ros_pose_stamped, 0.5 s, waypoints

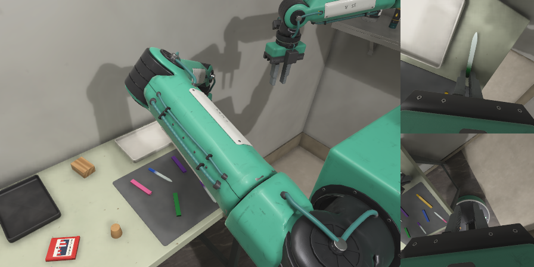R 535 -225 209, 0 0 -100, -28 -96 0, 27. L 676 -18 15, -1 1 -100, 33 -94 -1, 8. Camera 16 495 684, 60 -48 -64, -60 -80 5
right_pose: {position: {x: 0.5347, y: -0.2252, z: 0.2093}, orientation: {x: 0.990, y: -0.140, z: -0.002, w: 0.002}}
right_gripper: {position: 0.0269}
left_pose: {position: {x: 0.6756, y: -0.0179, z: 0.0154}, orientation: {x: -0.986, y: -0.170, z: 0.002, w: 0.005}}
left_gripper: {position: 0.0080}

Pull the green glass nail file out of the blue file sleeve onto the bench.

right_pose: {position: {x: 0.5346, y: -0.2256, z: 0.2092}, orientation: {x: 0.990, y: -0.140, z: -0.002, w: 0.002}}
left_pose: {position: {x: 0.6754, y: -0.0185, z: 0.0089}, orientation: {x: -0.986, y: -0.169, z: 0.002, w: 0.005}}
left_gripper: {position: 0.0000}
